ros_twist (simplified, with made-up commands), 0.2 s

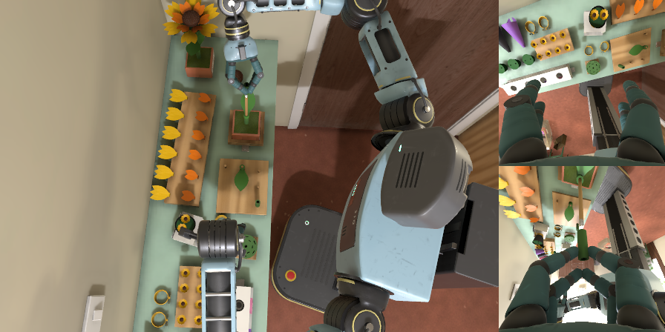R 463 -235 314, -35 55 -76, -86 -52 2, 9, tips 19 -11 130, 19 14 131, -19 6 128, -19 -6 128. L 367 183 337, 0 0 -100, 0 -100 0, 112, tips 19 66 131, 19 -66 131, -19 -66 131, -19 66 131. Base. Camera 288 254 1284, 9 -28 -95, -94 -33 0

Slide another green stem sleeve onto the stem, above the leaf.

right_twist: {linear: {x: 0.003, y: 0.004, z: -0.018}, angular: {x: -0.05, y: 0.06, z: 0.00}}
right_gripper: {position: 0.000}
right_thumb: {thumb_x: 0.000, thumb_y: 0.000, thumb_z: 0.000}
right_index: {index_x: 0.000, index_y: -0.006, index_z: -0.001}
right_middle: {middle_x: 0.000, middle_y: 0.000, middle_z: 0.000}
right_ring: {ring_x: 0.000, ring_y: 0.000, ring_z: 0.000}
left_twist: {linear: {x: 0.000, y: 0.000, z: 0.000}, angular: {x: 0.00, y: 0.00, z: 0.00}}
left_gripper: {position: 0.112}
left_thumb: {thumb_x: 0.000, thumb_y: 0.000, thumb_z: 0.000}
left_index: {index_x: 0.000, index_y: 0.000, index_z: 0.000}
left_middle: {middle_x: 0.000, middle_y: 0.000, middle_z: 0.000}
left_ring: {ring_x: 0.000, ring_y: 0.000, ring_z: 0.000}
cmd_vel: {linear: {x: 0.000, y: 0.000}, angular: {z: 0.00}}
